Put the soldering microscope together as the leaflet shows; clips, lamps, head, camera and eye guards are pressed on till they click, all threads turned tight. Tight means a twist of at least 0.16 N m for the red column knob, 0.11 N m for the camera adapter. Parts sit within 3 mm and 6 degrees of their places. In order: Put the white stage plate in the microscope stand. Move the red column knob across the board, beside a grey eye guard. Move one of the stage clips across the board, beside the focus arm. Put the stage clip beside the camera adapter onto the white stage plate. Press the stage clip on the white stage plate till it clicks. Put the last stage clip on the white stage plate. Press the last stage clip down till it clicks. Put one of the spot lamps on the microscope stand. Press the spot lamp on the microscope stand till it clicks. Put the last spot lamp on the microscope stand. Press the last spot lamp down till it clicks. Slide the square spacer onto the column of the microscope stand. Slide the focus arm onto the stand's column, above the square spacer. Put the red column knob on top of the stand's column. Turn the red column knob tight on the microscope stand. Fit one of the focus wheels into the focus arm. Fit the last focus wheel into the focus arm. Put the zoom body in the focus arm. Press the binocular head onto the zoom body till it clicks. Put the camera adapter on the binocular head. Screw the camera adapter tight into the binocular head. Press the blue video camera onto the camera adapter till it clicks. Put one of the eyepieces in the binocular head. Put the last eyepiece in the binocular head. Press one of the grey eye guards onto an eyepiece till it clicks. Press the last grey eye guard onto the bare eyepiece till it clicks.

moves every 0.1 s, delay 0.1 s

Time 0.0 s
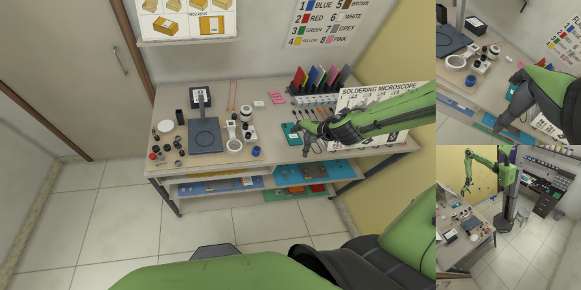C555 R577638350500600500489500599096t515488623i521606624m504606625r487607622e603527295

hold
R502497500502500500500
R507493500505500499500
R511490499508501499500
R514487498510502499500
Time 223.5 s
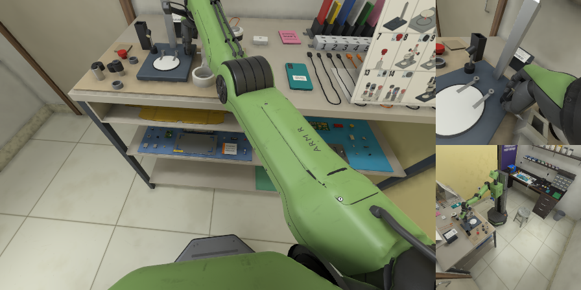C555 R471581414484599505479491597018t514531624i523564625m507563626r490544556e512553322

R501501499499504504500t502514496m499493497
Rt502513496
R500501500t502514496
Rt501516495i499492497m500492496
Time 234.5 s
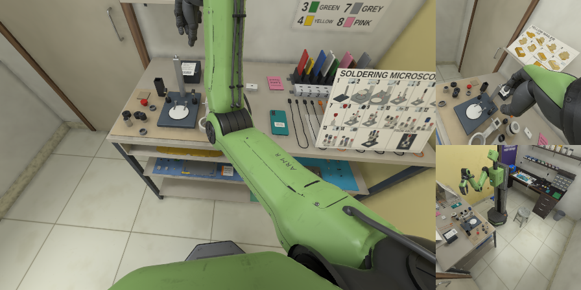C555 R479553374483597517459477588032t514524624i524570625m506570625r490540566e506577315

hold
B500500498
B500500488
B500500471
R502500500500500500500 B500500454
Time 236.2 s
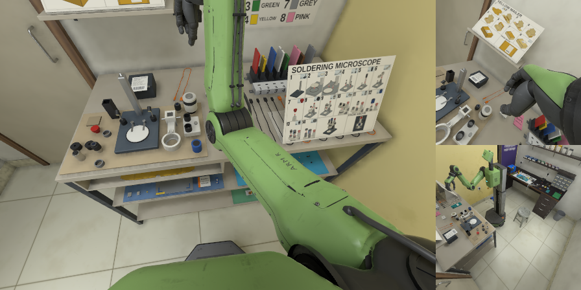C555 R480553374483597517459477588032t514524624i524570625m506570625r490540566e506577315

B537500500
B523500500
B508500502
B500500506
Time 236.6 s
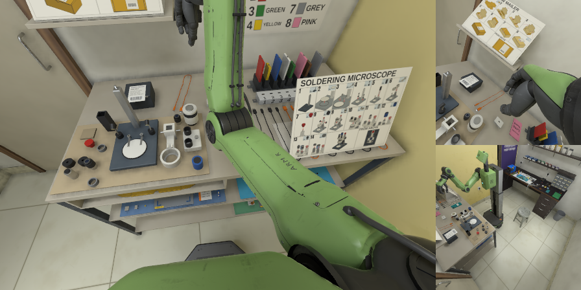C555 R480554374483597517459478588032t514524624i524570625m506570625r490540566e506577314

B499500513
B500500522
R499502504 B500500531
B500500539
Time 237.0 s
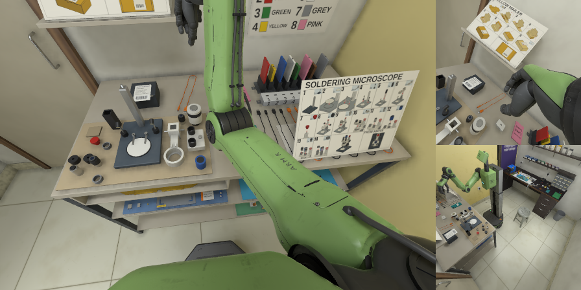C555 R479553374483597517459477588032t514524624i524570625m506570625r490540566e504577315

R499499499 B500500546
B500500552
R499500499 B500500558
R499501501 B500500564
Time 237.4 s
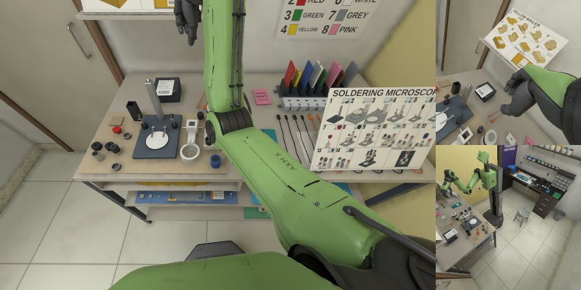C555 R479553374483597517459477588032t514524624i524570625m506570625r490540566e503577316

B500500569
R499499499 B500500573
R499499499 B500500577
B500500580
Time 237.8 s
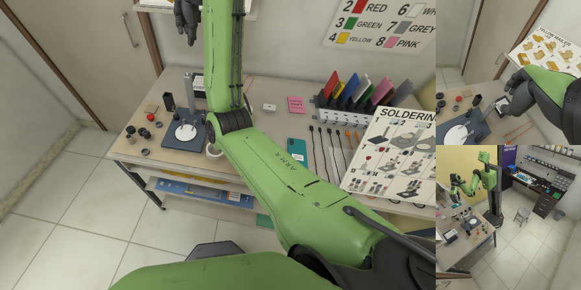C555 R479553374483597517459477588032t514524624i524570625m506570625r490540566e506577315

R499500500500500500500 B500500581
B500500583
B500500584
B500500583
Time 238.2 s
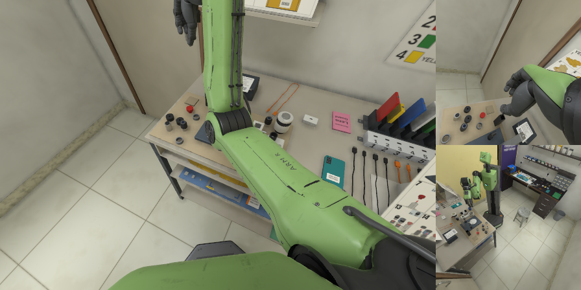C555 R479553374483597517459477588032t514524624i524570625m506570625r490540566e502577315

B500500581
B500500579
B500500576
B500500573
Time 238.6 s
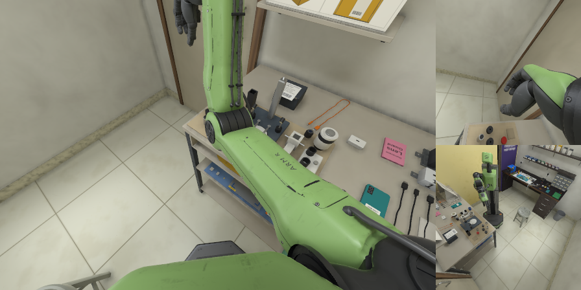C555 R479553374483597517459477588032t514524624i524570625m506570625r490540566e503577315

B500500568
B500500563
R501500499 B500500557
B500500551
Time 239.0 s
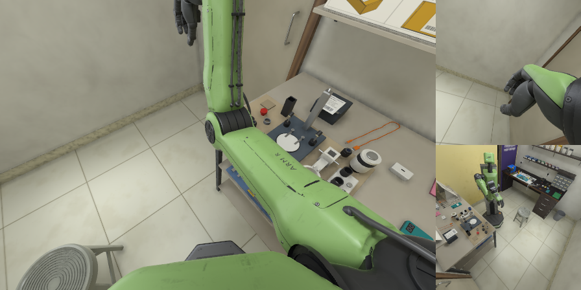C555 R479553374483597517459477588032t514524624i524570625m506570625r490540566e504577315

R501500500 B500500544
B500500536
B500500528
B500500520
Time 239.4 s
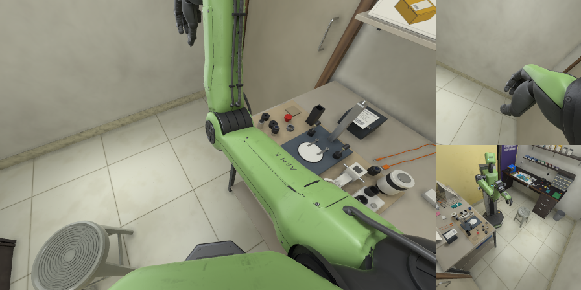C555 R479553374483597517459477588032t514524624i524570625m506570625r490540566e506577315

R501500500 B500500513
hold
R501500500
hold
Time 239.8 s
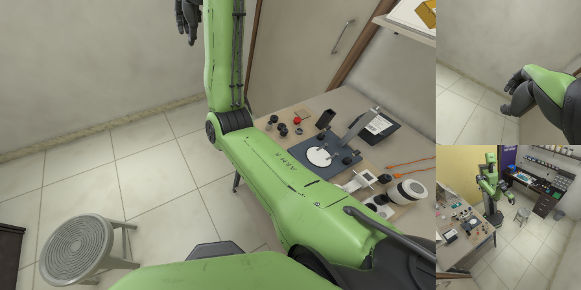C555 R479553374483597517459477588032t514524624i524570625m506570625r490540566e506577315

hold
hold
R501501501500500500500t501499500i500501500m500501500
R506505504500501499500t501491500i500509500m500509500
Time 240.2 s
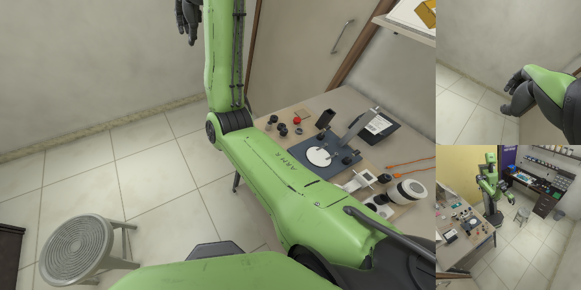C555 R480553375483597517459477588032t514524624i524570625m506570625r490540566e506577315

R511510508501502498500
R518515513501502497500
R523520516501503496500
R529525518502504495500
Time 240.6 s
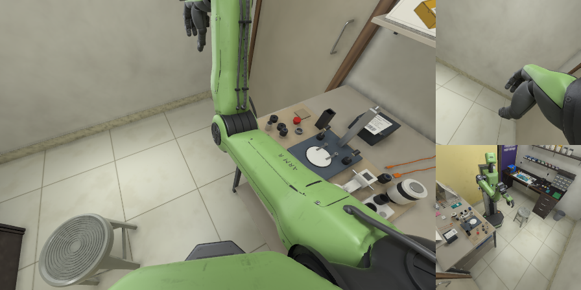C555 R487560380488597519461478589049t515515624i524579625m506579625r490540566e511581316

R535528519502504494500
R538529518502504493500
R539530517502504493500
R539530515502504492500
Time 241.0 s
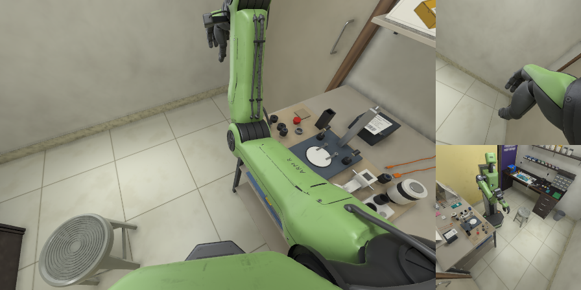C555 R503572388499598522464479591050t515515624i524579625m506579625r490540566e521590316

R540530513502504492500
R541529511502504491500
R542528510502503491500
R543528508501503490500
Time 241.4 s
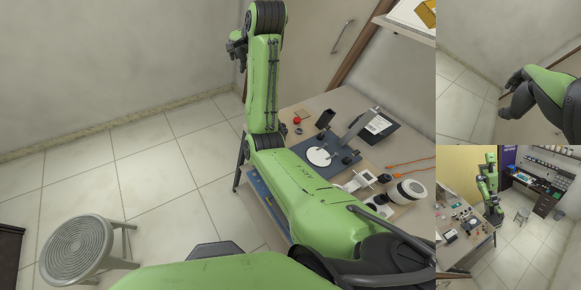C555 R518583393511596524466480592050t515515624i524579625m506579625r490540566e529596314

R543528506501503490500
R544527504501503490500
R545526502501502489500
R545525500501502488500
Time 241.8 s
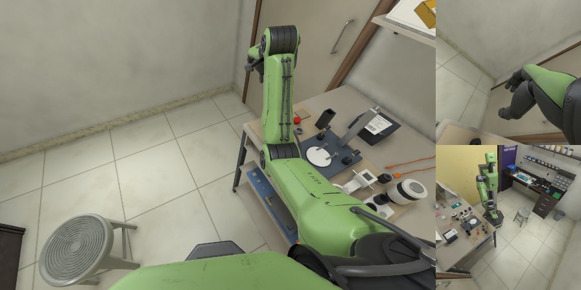C555 R540597395528593525468485593050t515515624i524579625m506579625r490540566e544604309

R545524499500502488500
R546523498500501488500
R547522496500501487500
R547520494500501487500
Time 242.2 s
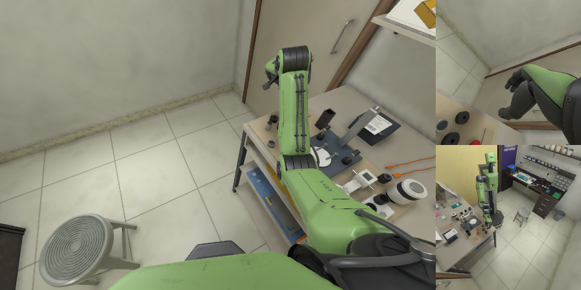C555 R561607394545586524467491594050t515515624i524579625m506579625r490540566e556610303

R547518492500500486500
R548517491499500485500
R548516490499499485500
R548514488499499484500
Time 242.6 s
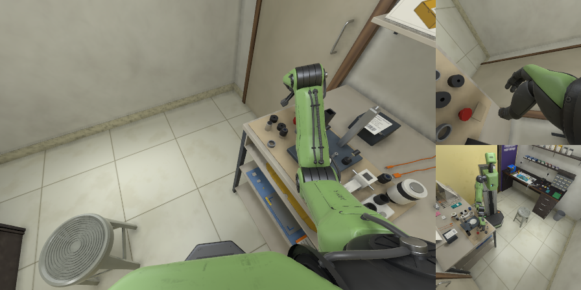C555 R582614391562574524466499594050t515515624i524579625m506579625r490540566e569613295

R548511487498498484500
R547508486498498484500
R545508486498498484500
R538509488498497486500
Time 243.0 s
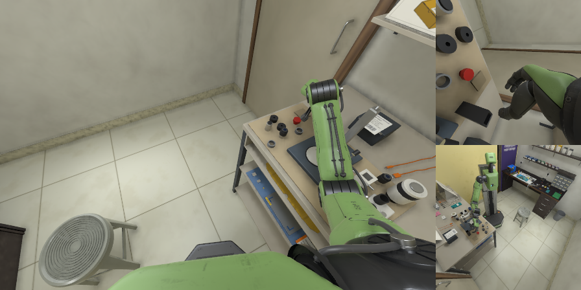C555 R603618385578558524464510593050t515515624i524579625m506579625r490540566e582613286

R530511490498497488500
R520513492498497491500
R512513495499497495500
R506508498
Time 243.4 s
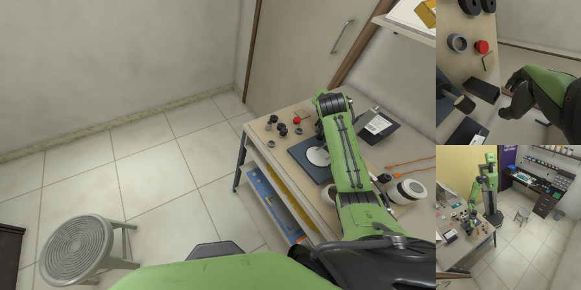C555 R612622382583548527461517591050t515515624i524579625m506579625r490540566e587613280

R502503499500499499500
hold
hold
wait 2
R499499500
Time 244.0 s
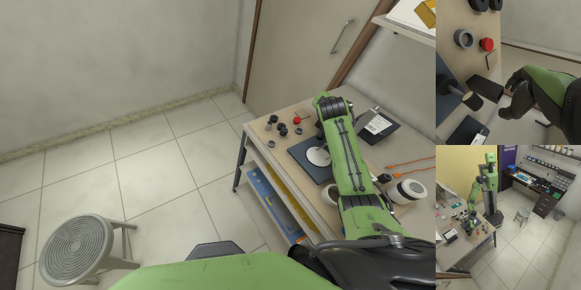C555 R613623382584547528461517590050t515515624i524579625m506579625r490540566e588614278

hold
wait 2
R498502498500497498500
R496504496501495496500
R497505496501496497500
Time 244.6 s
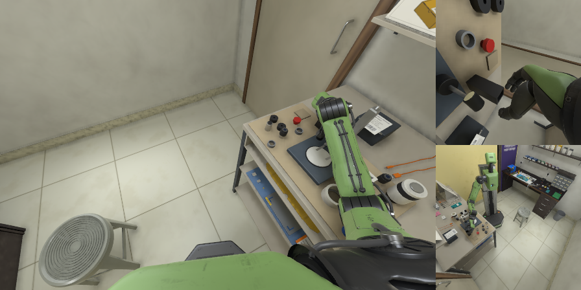C555 R613624382584545530459518589050t515515624i524579625m506579625r490540566e589614277

R499505498
R500510500500500501500
R500515501499501502500
R500515500499501502500
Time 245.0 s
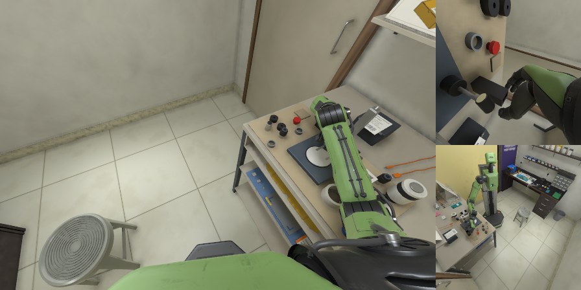C555 R612627381584544532456518588050t515515624i524579625m506579625r490540566e589615275

R500512500499500502500
R499509500
R499506500500500501500
R500504500
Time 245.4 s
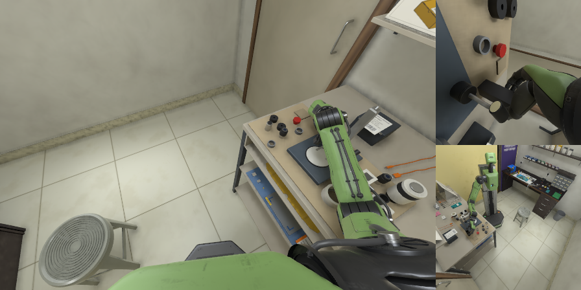C555 R612632381583547532456518588050t515515624i524579625m506579625r490540566e588616274

hold
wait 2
Rt500506500i500495500m500495500
hold
Ri500495500m500495500
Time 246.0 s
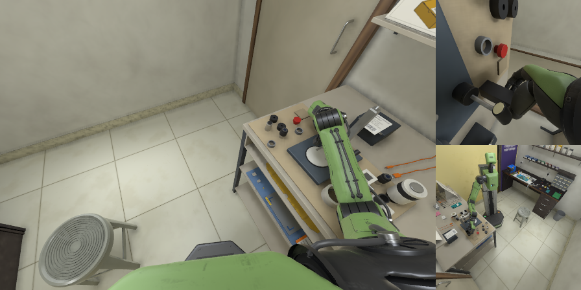C555 R612633381582547531457517588045t515517624i524577625m506577625r490540566e588616274

Rt500504500i500495500m500495500
Rt499504500i500495500m500495500
Ri500495500m500495500
Rt500504500i500495500m500495500
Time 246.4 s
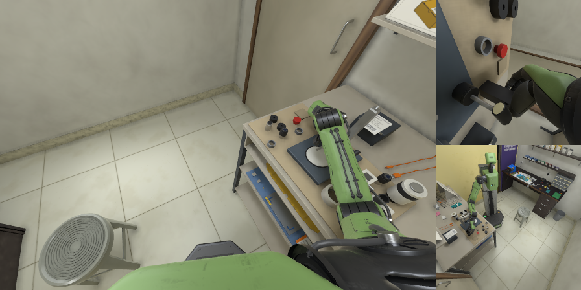C555 R612633381582547531457517588034t515522624i524571625m506571625r490540566e588616274

Rt500499500i499500500m500495500
Rm500495500
Rt500503499i500497499m500499499
Rt500511498i500494499m500498499r500500498
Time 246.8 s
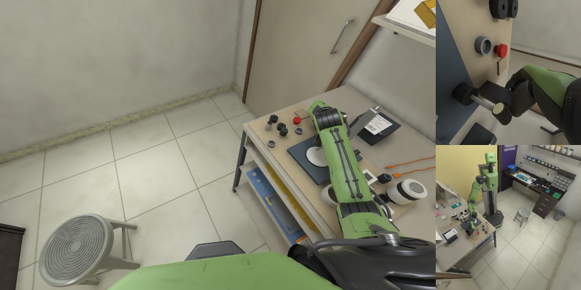C555 R612633381582547531456517588032t515521625i523570626m506566626r490540566e588616274

Rt501516497i500492499m500496498r500500497
Rt501516497m500494498
Ri499492498m500493498r500500497
Ri499491498r500500497
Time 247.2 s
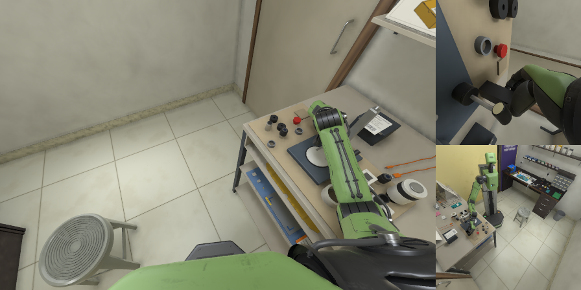C555 R612633381582547531456517588029t515524624i524569626m507567625r490540563e588616274

hold
Rr500500497
R500497499
R500492498500501500500r500501497
R501486497500502500500
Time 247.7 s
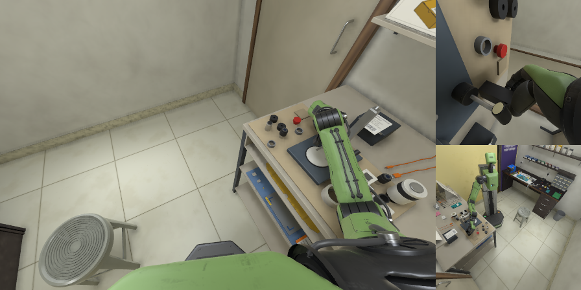C555 R612632381583547531457517589029t515524624i524568626m507567626r490540559e588616274

R502479495500503499500
R503472490501503498500m499493497r500501498
R504467484502504497500
R503467479502504497500
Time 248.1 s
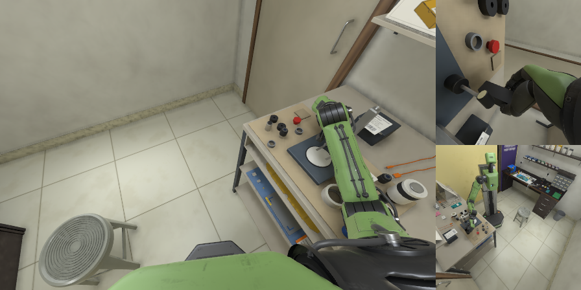C555 R613622377585545528461517590029t515524624i524568626m507566625r490542557e593613273

R501469478501504497500t502515497r500501499
R500473480501503497500
R499478483501502497500
R499485488501501498500
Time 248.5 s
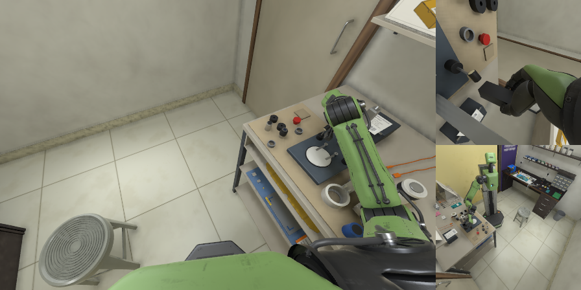C555 R614611369588541525466517592029t515524624i524568626m506566625r490543555e598609270

hold
hold
R500500500
hold
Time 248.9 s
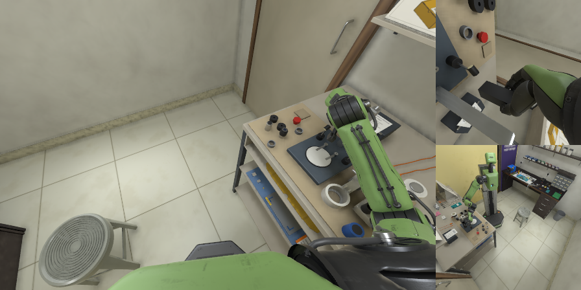C555 R614607366589539525467516593029t515524625i524568626m506566625r490543555e601607268

R500498499
R500494500e500494500
R500488500500500500500e500488500
R500483500e500483500
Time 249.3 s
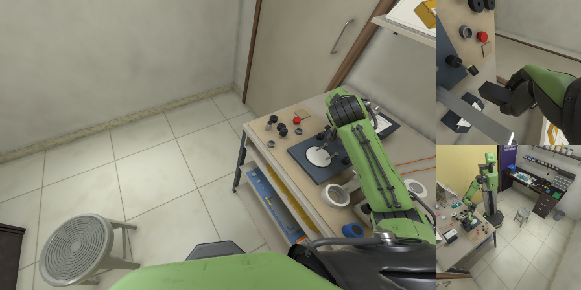C555 R614607366589539525467516593029t515524625i524568626m506566625r490543555e601607268

R500479499e500480501
R500474500e500478502
R500473500e500477502
R500474500e500477501
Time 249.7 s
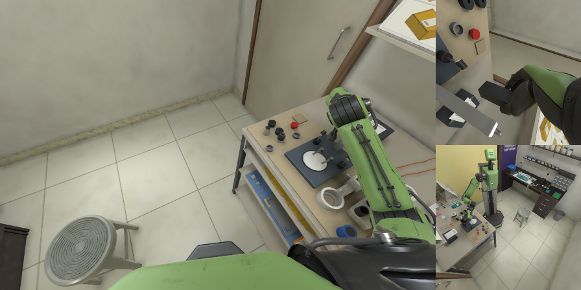C555 R614606366589539524467516593029t515524625i524568626m506566625r490543555e601607269

R500477499e500478500
R500476499e500478500
R500477500e500478500
R500477500e500478500
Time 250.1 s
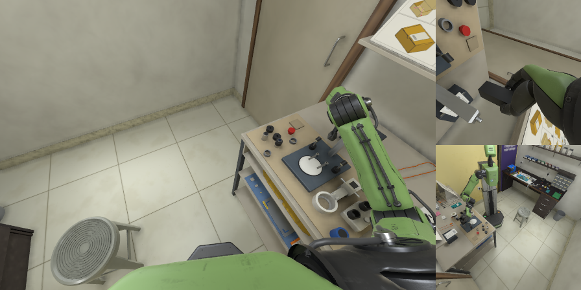C555 R614605366589539524467516593029t515524625i524568626m506566625r490543555e601606269

R500477500e500478500
R500478500e500478500
R500478500e500478500
R500477499m500494498e500478500
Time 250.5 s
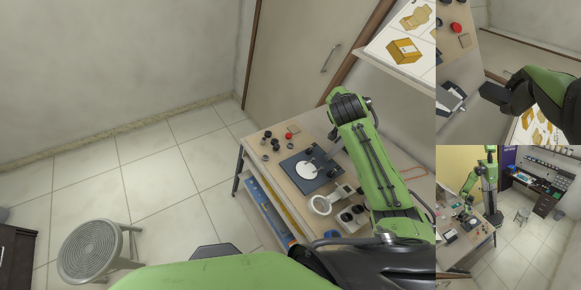C555 R614606366589539524467516593029t515524625i524568626m506566625r490543555e601606269

R500476499e500478500
R500477500e500478500
R500479500e500478500
R500483500e500479498
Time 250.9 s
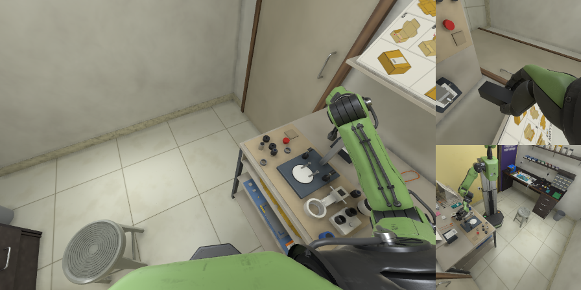C555 R614606366589539524467516593029t515524625i524568626m507566625r490543555e601607269

R500488499e500485498
R500494499e500493499
hold
hold
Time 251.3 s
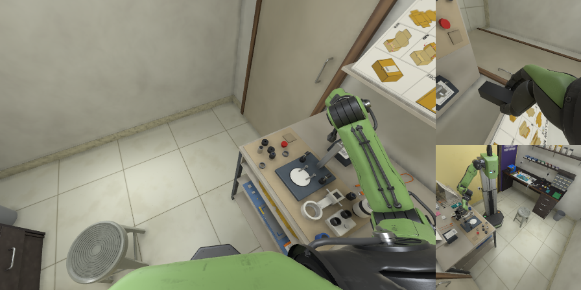C555 R614607366589539525467516593029t515524625i524568626m507566625r490543555e601607268

B500500498
B500500488
B500500471
R501499499i498491497 B500500454
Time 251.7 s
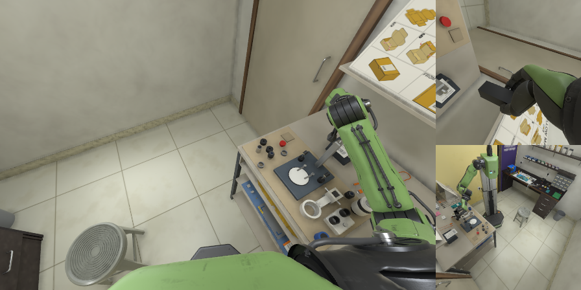C555 R614607366589539524467517593029t515524625i524568626m507566625r490543555e601607269

R502500498 B500500442
R502500498 B500500436
B500500438
R499499500500500500500 B500500445
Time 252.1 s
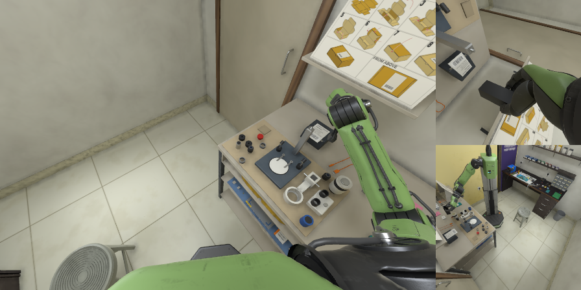C555 R614607366589539524467516593029t515524625i523568625m507566625r490543555e601607268

B500500458
R498499501 B500500475
B498500492
R498499501 B490500500
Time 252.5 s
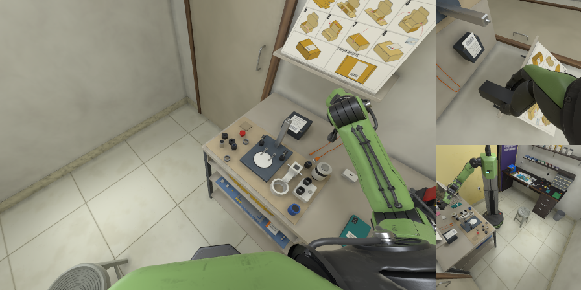C555 R614607366589539524467516593029t515524625i523568625m507566625r490543555e601607268

B477500502
B464500501
B453500500
B444500500
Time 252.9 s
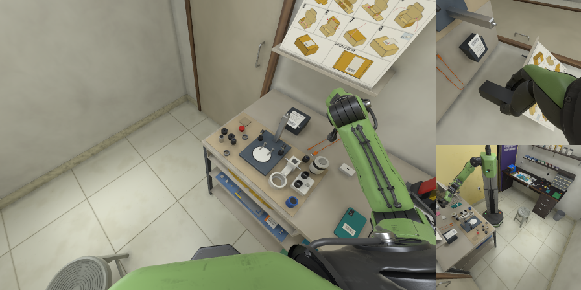C555 R614607366589539524467517593029t515524625i523568625m507566625r490543555e601607270

B439500500
B438500500
R499500501 B440500500
B445500500
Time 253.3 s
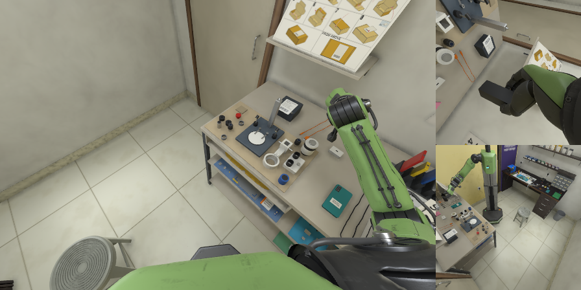C555 R614607366589539524467516593029t515524625i523568625m507566625r490543555e601607269

B452500500
B462500500
B475500500
B488500501
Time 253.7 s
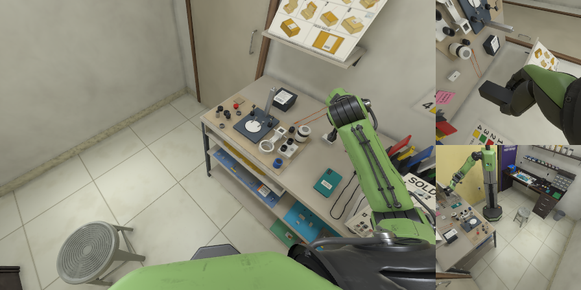C554 R614607367589539525467516593029t515524625i523568625m507566625r490543555e601607271

B498500509
B501500525
R498501503 B501500542
B500500552
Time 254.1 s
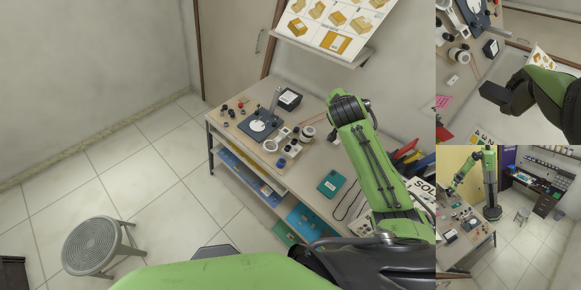C555 R614607366589539525467516593029t515524625i523568625m507566625r490543555e601607266

R498498499 B500500552
B500500542
R500500500500500500500 B500500524
hold
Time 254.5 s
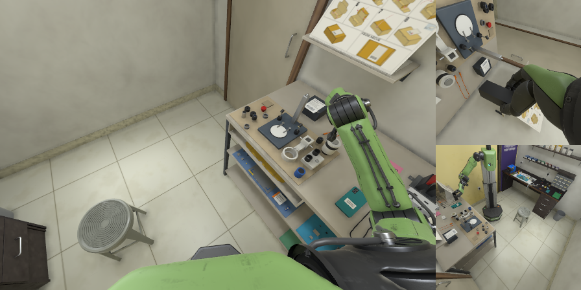C555 R614607366589539524467517593029t515524625i523568625m507566625r490543555e602607268

R502500498
hold
hold
hold
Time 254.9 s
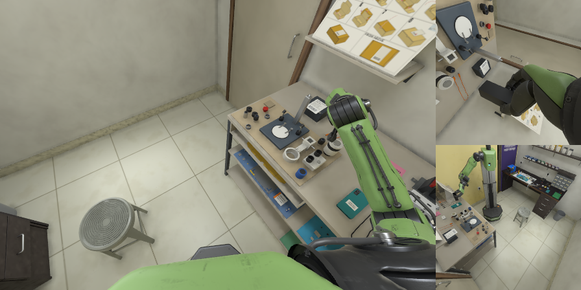C555 R614607366589539524467516593029t515524625i523568625m507566625r490543555e601607269

hold
hold
hold
R504500507
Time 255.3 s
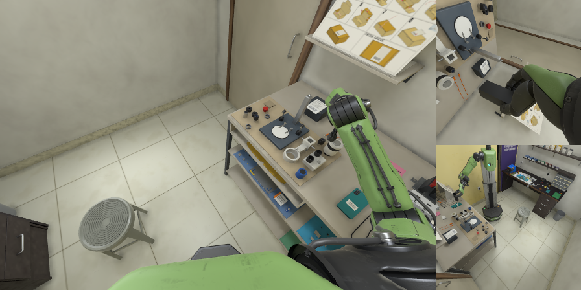C555 R614607366589539524467516593029t515524625i523568625m507566625r490543555e601607268

R509502516
R513504525500501501500
R516505531
R516506539500499502500
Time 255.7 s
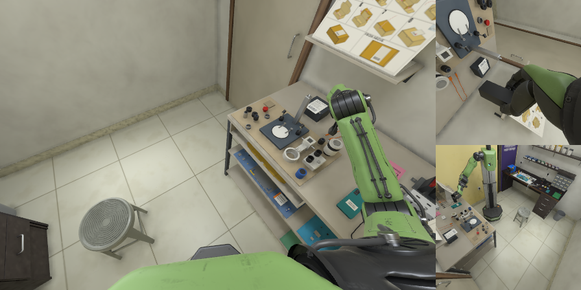C555 R619609376588541524468516593029t515524625i523568625m507566625r490543555e596608276

R515508546500498502500
R509509549499497502500
R502510550499495502500
R493509550500494502500
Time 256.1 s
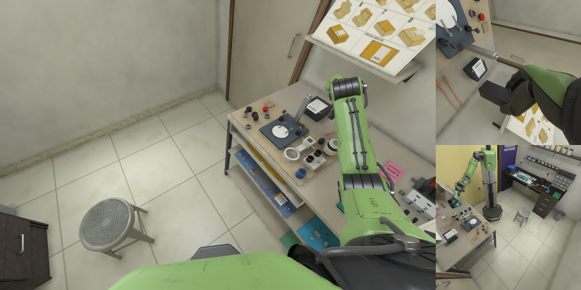C555 R624613397586544526463517592029t515524625i523568625m507566625r490543555e585604293

R485507549500493502500
R479505544500492501500
R476504538500492500500
R477507530500493500500
